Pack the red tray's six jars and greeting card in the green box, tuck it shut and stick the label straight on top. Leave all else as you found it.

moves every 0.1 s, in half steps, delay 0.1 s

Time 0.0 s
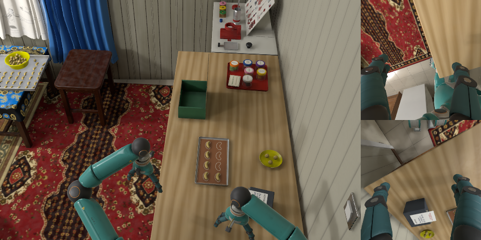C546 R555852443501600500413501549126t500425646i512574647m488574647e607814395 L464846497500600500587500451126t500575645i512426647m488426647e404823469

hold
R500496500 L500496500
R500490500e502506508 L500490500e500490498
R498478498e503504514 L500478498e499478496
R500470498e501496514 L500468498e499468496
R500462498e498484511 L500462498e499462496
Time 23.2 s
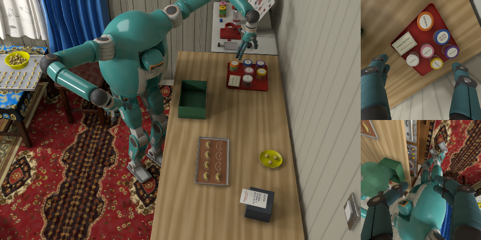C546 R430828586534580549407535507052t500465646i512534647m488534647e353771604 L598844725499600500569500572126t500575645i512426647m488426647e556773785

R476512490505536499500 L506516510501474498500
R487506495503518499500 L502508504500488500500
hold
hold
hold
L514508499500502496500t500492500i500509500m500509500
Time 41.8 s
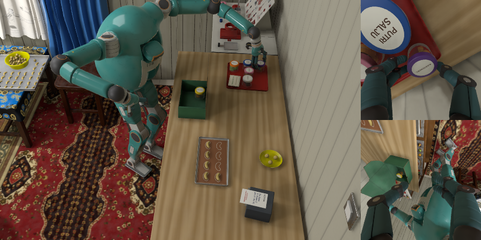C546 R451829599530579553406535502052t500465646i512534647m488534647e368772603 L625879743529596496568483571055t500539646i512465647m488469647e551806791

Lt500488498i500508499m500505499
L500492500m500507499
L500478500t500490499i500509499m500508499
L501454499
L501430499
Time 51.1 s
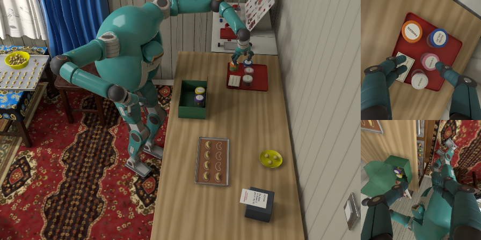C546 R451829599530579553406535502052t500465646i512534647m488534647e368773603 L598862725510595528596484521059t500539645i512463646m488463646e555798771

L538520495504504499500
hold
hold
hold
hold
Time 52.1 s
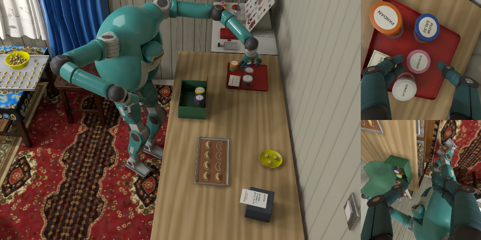C546 R451829599530579553406535502052t500465646i512534647m488534647e368773603 L605874725511595531597483519071t500545645i512457646m488457646e554805765

L501528501
L500514500
hold
L500500500
hold
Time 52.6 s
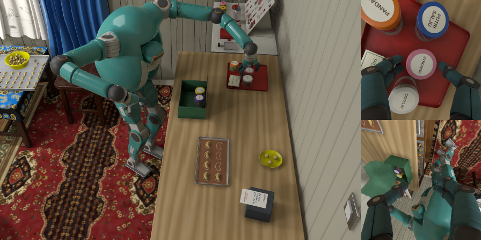C546 R451829599530579553406535502052t500465646i512534647m488534647e368773603 L605879725511595530597483518073t500545645i512456646m488456646e554807765

Lt500495500i500504500m500504500
Li500505500m500505500
Lt500495500i500505500m500505500
Lt500495500i500505500m500505500
Lt500495500i500505500m500505500
Lt500495500i500505500m500505500
Lt500495500i500505500m500505500
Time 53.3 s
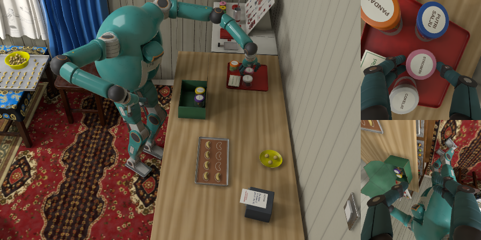C546 R451829599530579553406535502052t500465646i512534647m488534647e368773603 L605879725511595530597483518058t500538645i512463646m488463646e554807765

Lt500495500i500505500m500505500
Lt500499500i500501500m500500501
Lt500496500i500503500m500502500
Lt500492499i500506499m500505499
Lt500489498i500508499m500508498
L500498500t500490498
L500484500t500489498i500509499m500509499
L500466500
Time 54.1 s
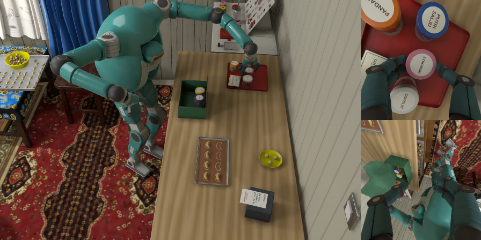C546 R451829599530579553406535502052t500465646i512534647m488534647e368773603 L605878725511595531597483518052t500535645i512465647m488466646e554806765

L500440500
L499420499m500508499
L493410499
L476416502500502500500
L441436506501508501500
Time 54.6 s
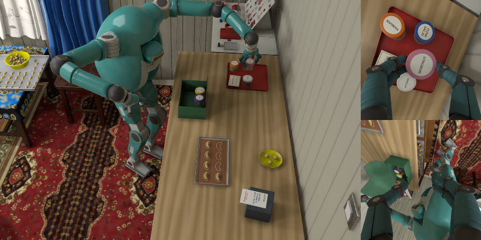C546 R451829599530579553406535502052t500465646i512534647m488534647e368773603 L603858725512595530597482518052t500535645i512465647m488466647e555796770

L407458509504516504500
L383480514504520507500e492474559
L370494515504520507500
L366500514504520507500
L364502512504520507500
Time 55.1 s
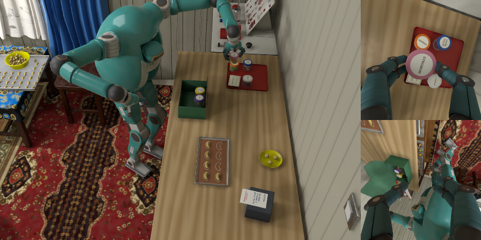C546 R451829599530579553406535502052t500465646i512534647m488534647e368773603 L573852729514594531599485500052t500535645i512465647m488466647e553790784

L364502512504520507500
L364502512503520508500
L364502507503522508500e501482484
L366502494504524507500e507480453
L372500467504522504500e511480407
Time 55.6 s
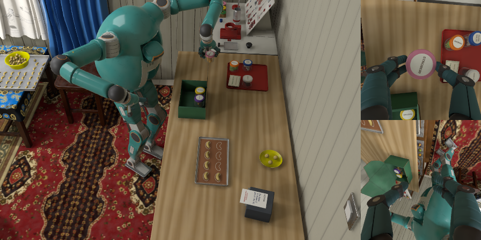C546 R451829599530579553406535502052t500465646i512534647m488534647e368773603 L537853731516594531597490479052t500535645i512465647m488466647e553787782

L385502437504520501500e509486366
L410502406500520500500e495478346
L438500383497520500500e481478352
L465500373496520499500e472490372
L483500369493522499500
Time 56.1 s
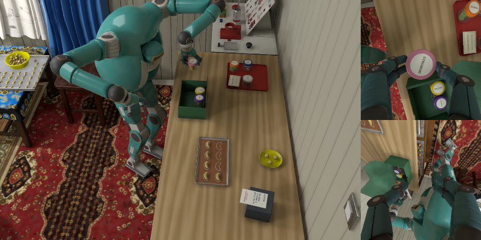C546 R451829599530579553406535502052t500465646i512534647m488534647e368773603 L516853706523593528592489461052t500535645i512465647m488466647e551783745

L493500367492522500500
L496500367492522500500
L495500366491522497500
L496500367491520497500
L503504368491520497500
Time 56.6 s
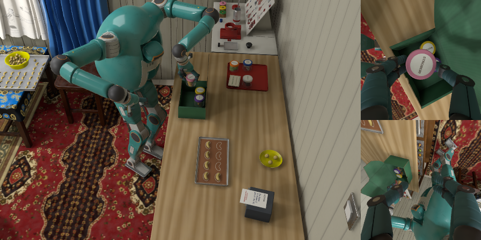C546 R451829599530579553406535502052t500465646i512534647m488534647e368773603 L514853670529594518582485445052t500535645i512465647m488466647e539785721

L510508375490520499500
L519512407493512499500
L525514443
L520510474
hold
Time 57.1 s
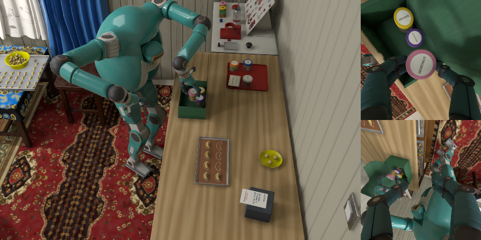C546 R451829599530579553406535502052t500465646i512534647m488534647e368773603 L518856649531595512577483439052t500535645i512465647m488466647e530788710

hold
hold
L511514497
L521532493
L525554491
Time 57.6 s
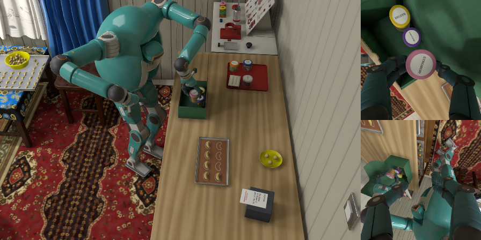C546 R450829599530579553406535502052t500465646i512534647m488534647e368773603 L520859648531595511577482439052t500535645i512465647m488466647e530790710

L524566493
L516568496
L507562499
L503554500
L504544501
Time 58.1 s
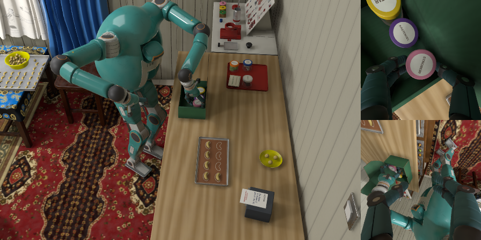C546 R451829599530579553406535502052t500465646i512534647m488534647e368773603 L524876647531595511577482439052t500535645i512465647m488466647e529800709

L503526500
L501514499
L501506499
L500504500
hold
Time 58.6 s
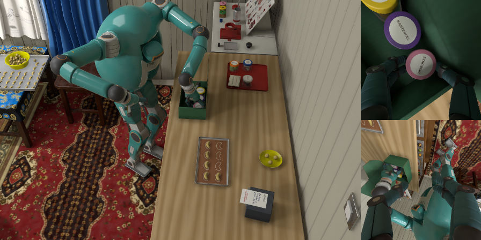C546 R451829599530579553406535502052t500465646i512534647m488534647e368773603 L524880647531595511577482439052t500535645i512465647m488466647e529802709

hold
Lt500495499i500505499m500504499
Lt500499500i500500501m500500501
Lt500502500i500498500m500498500
Lt500502500i500497500m500497500
Lt500502500
hold
L501490499
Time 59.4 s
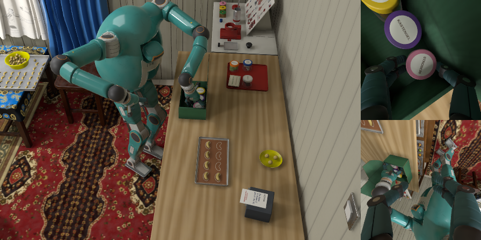C546 R451829599530579553406535502052t500465646i512534647m488534647e368773603 L524880647531595511577482439057t500537646i512462647m488463647e529803709

L501472499t500501500
L497442503t500501500
L492412511
L485398530501500501500
L479404558
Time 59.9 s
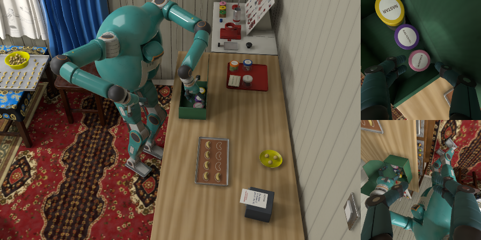C546 R451829599530579553406535502052t500465646i512534647m488534647e368773603 L523862650531595511577482439059t500538646i512462647m488463647e532792712

L482430589503502503500
L494464615506504506500
L502490629509504508500
L505500634509504508500
L507502636509504508500
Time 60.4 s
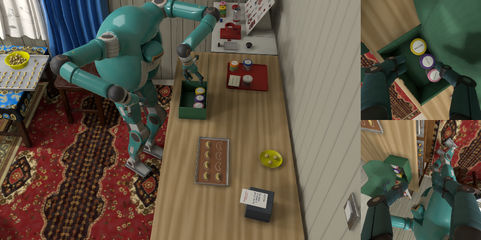C546 R451829599530579553406535502052t500465646i512534647m488534647e368773603 L521853680527595513575488435059t500538646i512462647m488463647e546784734

L505502634507504507500e538488607
L508502634509504508500e529486613
L515502633510504510500
L538502621509504511500
L569502604506504511500
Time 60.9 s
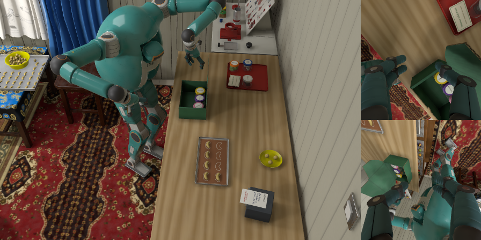C546 R451829599530579553406535502052t500465646i512534647m488534647e368773603 L526853714520596518573497432059t500538646i512462647m488463647e554782766

L597502581501504507500
L615502560494504500500
L625500547489504494500
L626500543487504493500e470490585
L626500540487504493500e471490570
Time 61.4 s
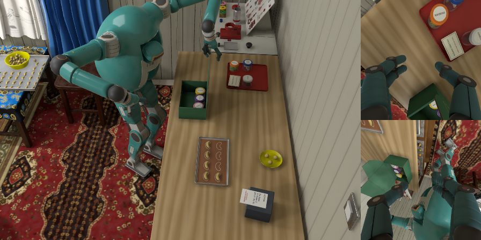C546 R451829599530579553406535502052t500465646i512534647m488534647e368773603 L556853731520597511571494429059t500538646i512462647m488463647e548780797

L626502540487506490500e474496555
L625510541489506492500e480502540
L623524540491506494500
L619538539494504497500
L613548536496504499500
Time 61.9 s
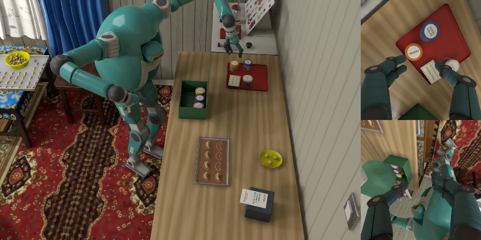C546 R451829599530579553406535502052t500465646i512534647m488534647e368773603 L589857741525597501567484428059t500538646i512462647m488463647e544782806

L595550529499504501500
L568540519500504500500
L538522510
L514510503
hold
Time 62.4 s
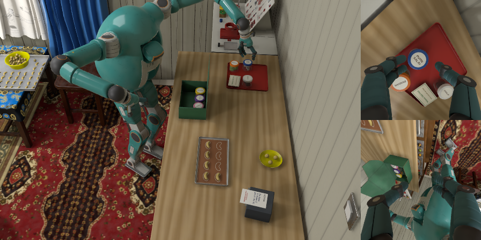C546 R451829599530579553406535502052t500465646i512534647m488534647e368773603 L605866746525597500565483426059t500538646i512462647m488463647e547787803

hold
hold
hold
L499520499t500504500i500496500m500496500
L497540497t500507500i500493500m500493500
L497552497t500507500m500493500
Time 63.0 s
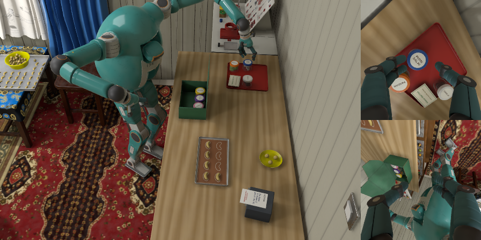C546 R450829599530579553406535502052t500465646i512534647m488534647e368773603 L605869746525597500565483426062t500540646i512461647m488461647e547789802

L499550499
L499540499
L499528501
L500514500
hold
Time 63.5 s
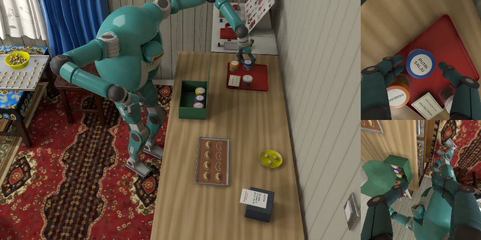C546 R451829599530579553406535502052t500465646i512534647m488534647e368773603 L605879745525597500565483426073t500545646i512456647m488456647e548793800

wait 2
Lt500495500i500505500m500505500
hold
Lt500495500m500505500
Lt500495500i500505500m500505500
Lt500495500i500505500m500505500
Lt500495500i500505500m500505500
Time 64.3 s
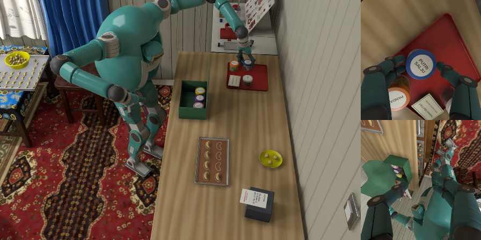C546 R451829599530579553406535502052t500465646i512534647m488534647e368773603 L605879745525597500565483426061t500539646i512461647m488462647e548793800

Lt500495500i500505500m500505500
Lt500495500i500505500m500505500
Lt500500499i500500499m500505500
Lt500496499i500503499m500502499
Lt500492498i500505499m500504499
Lt500488498i500508499m500506499
